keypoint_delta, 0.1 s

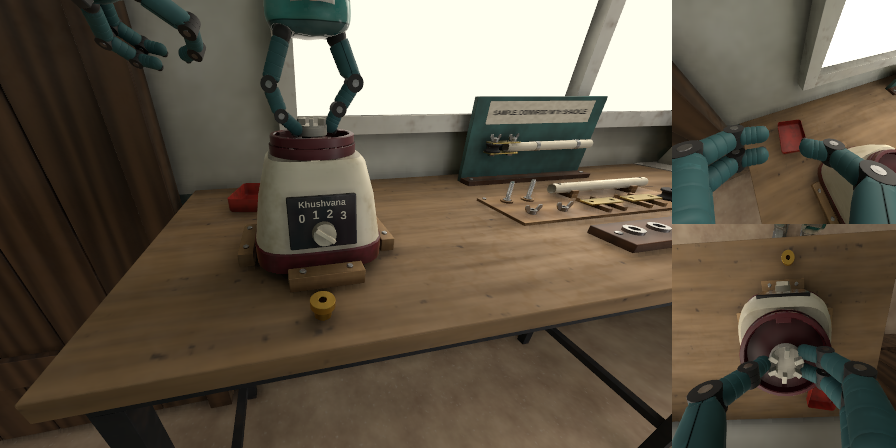R -28 31 347, 1 100 0, -98 1 -20, 28, tips 0 -22 144, 12 22 146, -12 23 146. L -219 -40 420, 17 64 74, 97 0 -22, 29, tips 0 23 130, 12 -22 131, -12 -22 131. Base. Head 4 27. Camera 205, 0 45 89, 100 0 0

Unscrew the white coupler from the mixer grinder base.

R499500501479500512521500489t500528487i500479492m500477491 L500500500495499502504499500t500500500i500499500m500499500 B500500500 E501499
